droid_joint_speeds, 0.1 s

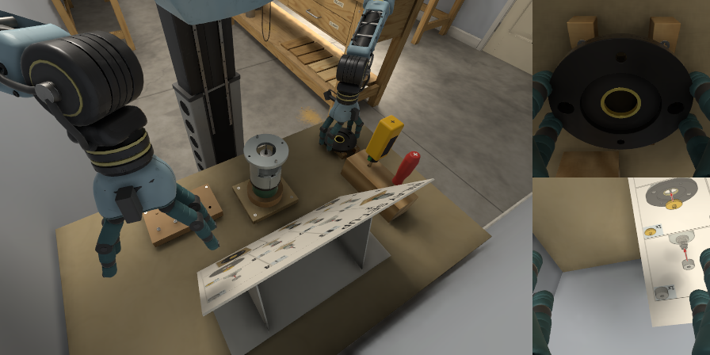R joints 65 90 -72 121 71 -74 -30, 434 -411 1095, 28 -14 -95, 43 90 0, 112, tips 18 -66 131, 19 66 131, -19 66 131, -19 -66 131. L joints 39 53 -87 112 37 -64 -32, 345 183 847, 14 -3 -99, 21 98 0, 95, tips 19 55 132, 19 -56 132, -19 -56 132, -19 56 132. Torso joints 855. Base. Camera 631 -408 1442, -43 42 -80, 67 74 2

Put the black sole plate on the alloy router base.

[0.00, 0.00, 0.00, 0.00, 0.00, 0.00, 0.00, 0.00, 0.000, 0.000, 0.000, 0.000, 0.000, 0.000, 0.000, 0.000, 0.000, 0.000, 0.000, 0.000, 0.12, 0.15, 0.09, 0.35, 0.14, -0.24, 0.02, 0.29, 0.000, 0.000, 0.000, 0.000, 0.000, 0.000, 0.000, 0.000, 0.000, 0.000, 0.000, 0.000, 0.000, 0.000, 0.000, 0.00]
